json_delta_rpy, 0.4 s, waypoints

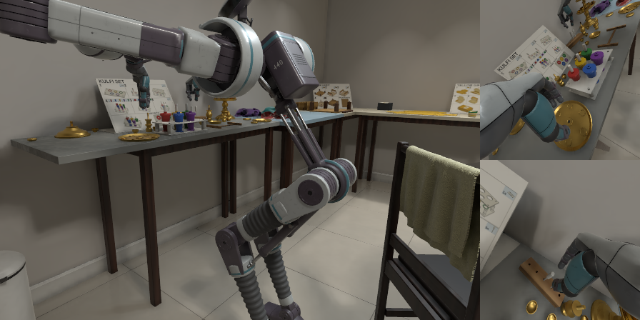R 886 -427 976, -1 1 -100, 100 1 -1, 14, tips 21 34 153, 23 82 155, 9 54 93. L 566 163 975, 0 0 -100, -80 60 0, 57, tips 21 -19 153, 34 -97 154, 9 -97 155. Base. Camera -550 932 1047, 60 -77 -24, -79 -61 0

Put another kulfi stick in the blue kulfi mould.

{"right": {"position": {"x": 8.0, "y": -9.1, "z": 0.3}, "rotation": {"roll": -0.3, "pitch": -0.6, "yaw": -0.1}, "thumb": {"thumb_x": 0.2, "thumb_y": 0.6, "thumb_z": 0.0}, "index": {"index_x": 0.0, "index_y": -0.8, "index_z": -0.1}, "middle": {"middle_x": 0.0, "middle_y": 0.0, "middle_z": 0.2}}, "left": {"position": {"x": -0.6, "y": -0.2, "z": 0.3}, "thumb": {"thumb_x": -0.1, "thumb_y": -0.2, "thumb_z": 0.0}, "index": {"index_x": -0.3, "index_y": -0.6, "index_z": 0.0}}, "base": {"forward": 0.0, "left": 0.1, "turn_left": 0.0}}
